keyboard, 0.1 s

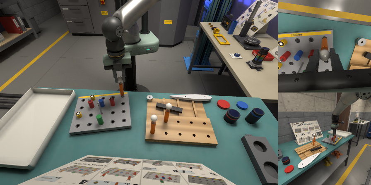R -94 399 493, 0 100 0, 99 0 14, 23. Base. Camera 538, -1 70 71, 100 1 0

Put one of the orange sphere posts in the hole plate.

> f3 x23
